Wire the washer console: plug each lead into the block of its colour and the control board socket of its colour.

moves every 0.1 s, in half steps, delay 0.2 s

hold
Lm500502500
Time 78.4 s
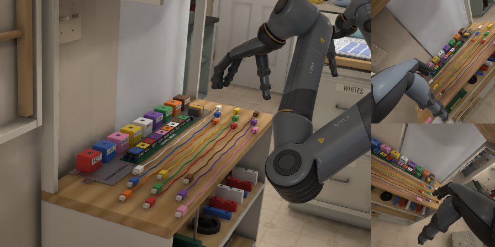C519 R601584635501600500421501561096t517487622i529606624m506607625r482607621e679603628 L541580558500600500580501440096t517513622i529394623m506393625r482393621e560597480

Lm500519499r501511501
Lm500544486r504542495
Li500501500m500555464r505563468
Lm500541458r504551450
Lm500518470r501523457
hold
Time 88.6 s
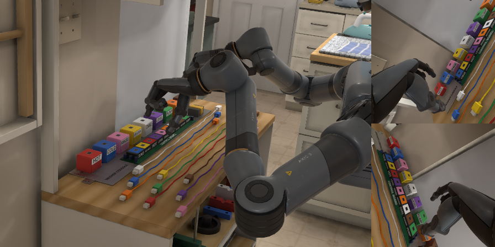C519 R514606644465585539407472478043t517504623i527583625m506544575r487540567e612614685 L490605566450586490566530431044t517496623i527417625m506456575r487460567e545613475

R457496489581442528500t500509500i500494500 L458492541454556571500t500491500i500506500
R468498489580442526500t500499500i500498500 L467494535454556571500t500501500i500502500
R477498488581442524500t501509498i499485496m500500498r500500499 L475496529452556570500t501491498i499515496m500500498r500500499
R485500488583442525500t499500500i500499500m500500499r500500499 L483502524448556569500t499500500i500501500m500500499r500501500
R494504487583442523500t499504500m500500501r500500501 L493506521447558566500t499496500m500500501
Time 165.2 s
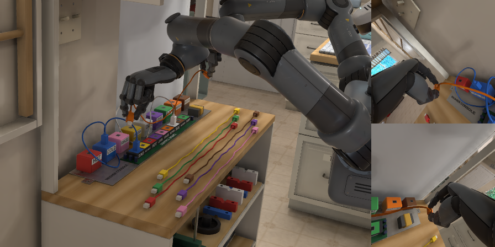C519 R526603680493597522470477593001t513534623i524557624m506545563r487542557e622551678 L478603571473594481569533565002t515468623i524443624m506455563r486457557e542548517

R515500548473520535500 L535502595542468519500
R518502546475522536500 L540508597542468519500
R518506545475522536500 L544514598542468519500
R519508543474522533500 L552520601542468519500
R522512540474520533500 L557528603542470519500
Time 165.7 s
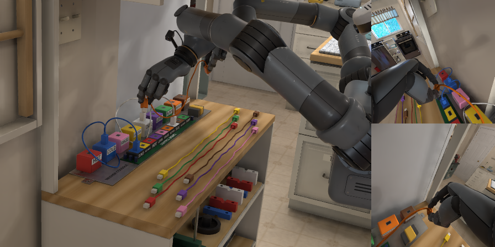C519 R528602693463593502494496600001t513534623i524557624m506545563r487542557e636562685 L487604597460591508542510590002t515468623i524443624m506455563r486457557e542552535

R523514531475520534500 L560538601540470518500
R521514524477518530500 L560546595537474515500
R517510519485512518500 L553558580524484510500
R511508510 L542566561511494504500
L527564537
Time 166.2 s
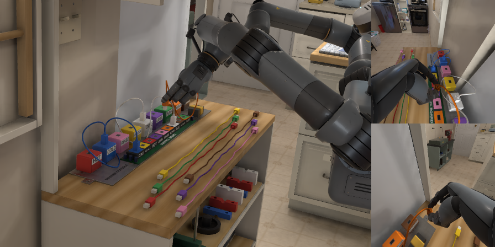C519 R533605702437577491511519598001t513534623i524557624m506545563r487542557e649574687 L501613625442578525517481597002t515468623i524443624m506455563r486457557e547561555

R502502501 L513550517t506487496i499513495
R501500498 L504528506t505493498i499508497
L500508500
hold
hold
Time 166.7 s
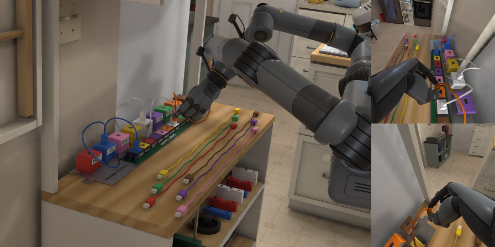C519 R534606703437577491511520597001t513534623i524557624m506545563r487542557e650575687 L506626632441577526515479596003t516468623i524442625m506455563r486457557e548567561

L500500500
hold
hold
L487504502497502503500
L475510504494506504500
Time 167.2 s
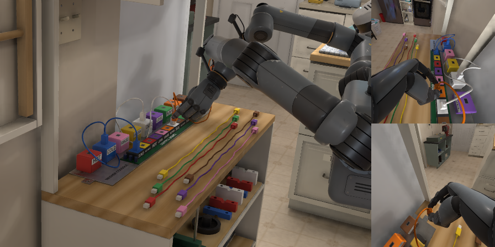C519 R534606702437577491511520597001t513534623i524557624m506545563r487542557e650575687 L506626632441577526516479596004t518469623i524442625m506455563r486457557e548567561

L477514505494506504500
R500500500 L484514503497504503500
L494510500
L498508499
L500508500
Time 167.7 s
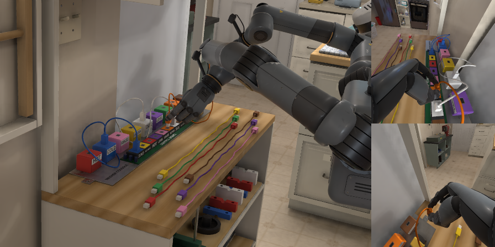C519 R534606702437577491511520597001t513534623i524557624m506545563r487542557e650575687 L502629633440576526520483596004t518469623i524442625m506455563r486457557e548570562

L500508500502498501500
L499506497504496499500
L499506496505496498500
L500508500t501490498i499509497
L499508504498498499500t501488497i499511496
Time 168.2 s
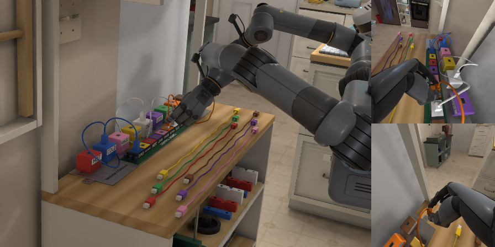C519 R534606702437577491511520597001t513534623i524557624m506545563r487542557e650575687 L502630633440575526518481596004t518469623i524442624m506455563r486457557e548571562

Rt508520493r500501499 L499508502501498498500t501486496i499513495
L498510499508498496500t501484495i499515494
L498508499505500498500t502483495i499517493
L500504500496500499500t502481494i498519492
L499502502496500501500
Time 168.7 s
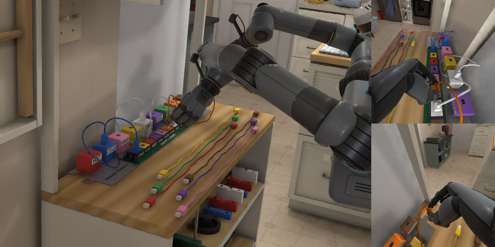C519 R534606702437577491511520597001t513534623i524558625m506545563r486543556e650575687 L502631633440575528516477596003t517468623i524442624m506455563r486457557e547571562

hold
L500502500
hold
Lt505477492i498522490
L500504500505494498500t506471488i498527486
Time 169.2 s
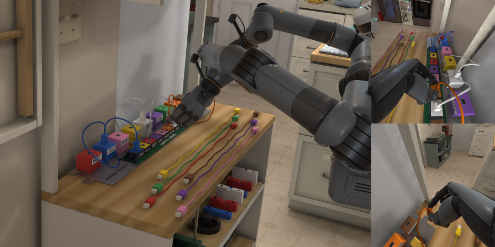C519 R534606702437577491511520597001t513534623i524558625m506545563r486543556e650575687 L502631633440575527516479596002t515468623i524443624m506455563r486457557e547571562

L498504499511488493500t506471487i498528484
L498506499513484492500t507469487i498529484
L498508499513484492500
L498510499515484493500
L496512501515484493500
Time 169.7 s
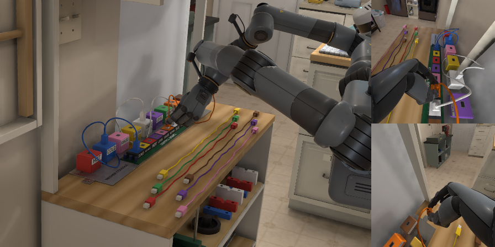C519 R534606702437577491511520597001t513534623i524558625m506545563r486543556e650575687 L501631633440576527506471595001t514467623i524444624m506455563r486457557e547572562

L493512502513484492500
L493514502513486492500
L492522497515490493500
L494528494515496493500
L498530495506500494500t508470487i498529484
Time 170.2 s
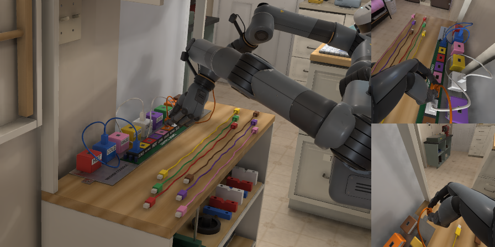C519 R535606702436577491511520597001t513534623i524558625m506545563r486543556e650575687 L501631632441575530491457590001t513467623i524444624m506455563r486457557e544574559

L500530500497500497500
L498518506489500502500
L499512508485500505500i498524486
L497514508488500504500
L495516509493500502500
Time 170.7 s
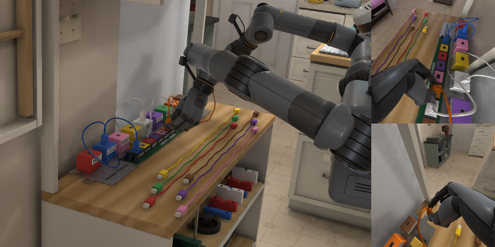C519 R535606702437577491511520597001t513534623i524558625m506545563r486543556e650575687 L501635632440575528490459591000t508468622i524448623m506455563r486457557e544576560

L492516504501502498500
L487520500508502494500t514470488i498525486
L488522498511500493500
L491520497511500493500t512470488
L497508501501500498500
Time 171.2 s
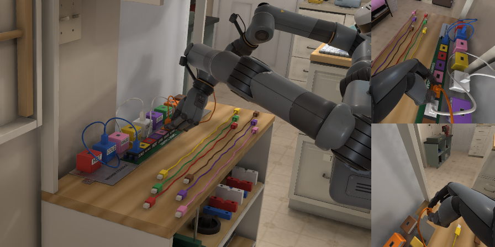C519 R535605702436577492511520597001t513534623i524558625m506545563r486543556e650575687 L501635632441575530490456589000t507468622i524449623m506455563r486457557e543576559

L502498507489500502500
L504496508
L502496505495502502500
hold
hold
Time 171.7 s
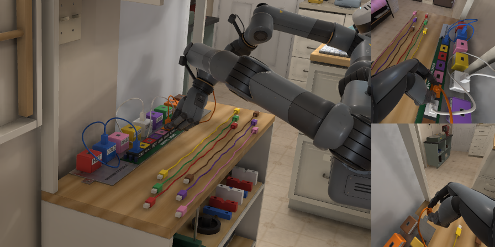C519 R534606702437577491511520597001t513534623i524558625m506545563r486543556e650575687 L501635632441576528490459591000t507467622i524448623m506455563r486457557e544576560

L503500503t513472490i498523486
L505500504497500501500t512475491i498521488
Lt512477492i498520489
Lt512478493i499519490
Lt511479493i498518490
L503500503500502500500t511480494i499518491
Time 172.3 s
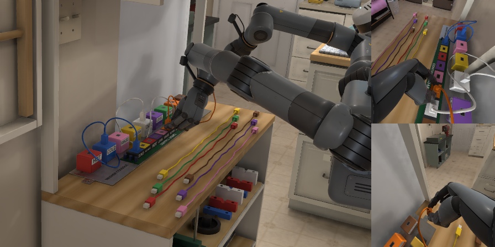C519 R534606702437577491511520597001t513534623i524558625m506545563r486543556e650575687 L501635632440576526490460591000t508468622i524447623m506455563r486457557e545576561

Lt508485496i499513494
Lt503495499i500505498
Lt500501500i500499500
Lt500501500
Lt500502500i500499500
Lt500502500i500498500
Lt502505500i501493500m500500502r500501502
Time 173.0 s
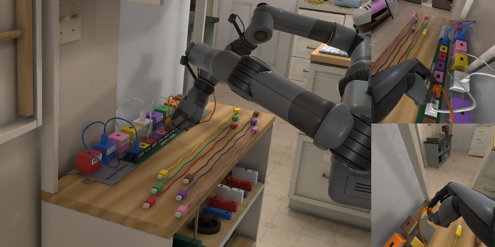C519 R534606702437577491511520597001t513534623i524558625m506545563r486543556e650575687 L501634632440576527490460591003t507470622i524445624m506455563r486457557e545576561

L504502501t506504501i501490501m500501506r500501505
Lt507502501i501488501m500502507r500501505
Lt507500501i501488502m500501507r500501506
L500502500498502499500i501488502m500500505r500501505
R498500499 L498492499491508501500i501489502m500499504r500501504
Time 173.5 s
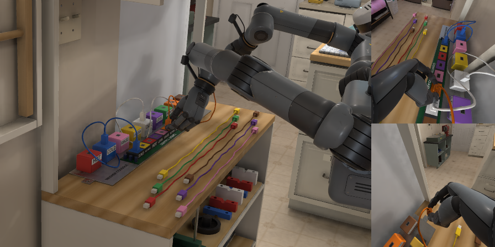C519 R534606703437577491511520597001t513534623i524558625m506545563r486543556e650575687 L501634633440575527491460591009t513474623i525440623m506457570r487459561e545576561

L498482499486516504500i501489502
R498500499 L497476501483520505500i501493502
L497472501483522507500i500504500
L499472502483522507500i499507500
L499472502483520507500
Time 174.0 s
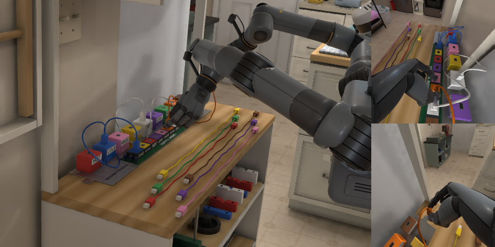C519 R534606702437577491511520597001t513534623i524558625m506545563r486543556e650574687 L501630633441577526506472596015t516473623i526428626m506456575r487460566e547572562

R502500501 L501482504488512504500
L501494503
hold
hold
hold
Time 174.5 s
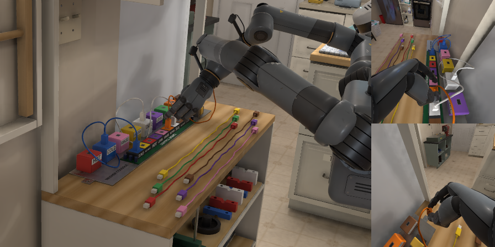C519 R534606703437577491511520597001t513534623i524558625m506545563r486543556e650575687 L501626634441577525516480597011t516473623i525434625m506456575r487460566e549570563

hold
L503496499t500505500i500496499
L505490498
L515484486
L529480472i500498500
L539472448497502497500
L541466425491506495500
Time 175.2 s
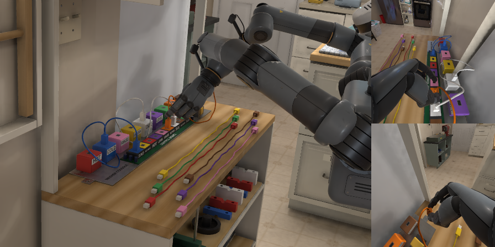C519 R534606703437577491511520597001t513534623i524558625m506545563r486543556e650575687 L503624632441577525515480597018t516477623i526431624m506456575r487460566e548568562

L532466416476518490500e493438434
R498498495 L521470416461528484500e509434444
R483494477500506500500 L510478423454532480500e520438456
R463490455500514500500 L502484427452532479500e518452462
R441492433500524500500 L495490428452534479500e522456467
